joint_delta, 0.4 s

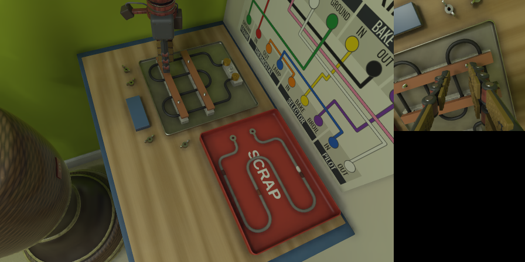R joints -19 16 34 89 0 40 32, 570 188 96, 1 0 -100, 21 98 0, 31. Torso joints 261. Camera 473 -305 651, 19 41 -89, 95 -30 7

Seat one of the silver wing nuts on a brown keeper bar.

R454455518553501475104500
